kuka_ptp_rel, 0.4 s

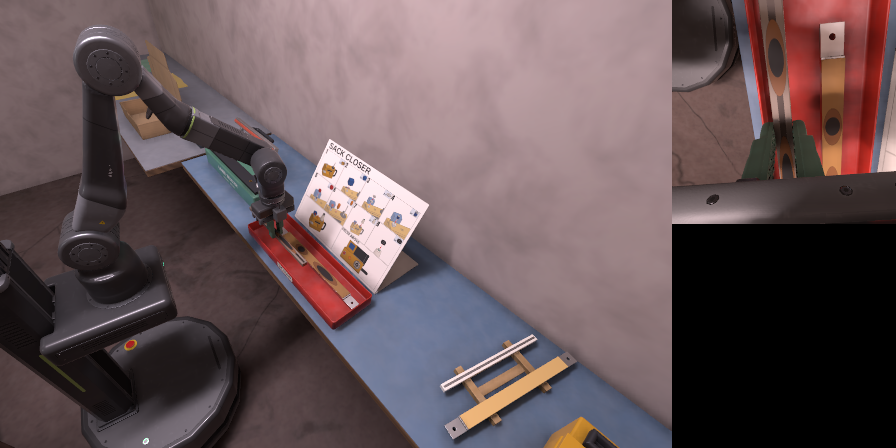R joints 5 32 95 0 53 -104, 496 -105 103, 0 1 -100, 99 14 0, 15. Torso joints 412. Base. Camera 263 -784 787, 40 62 -68, 86 -52 4

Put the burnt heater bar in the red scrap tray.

PTP_REL {A1 7.58, A2 7.43, A3 -6.56, A4 -0.03, A5 -0.87, A6 -7.57}
GRIP(0.0)
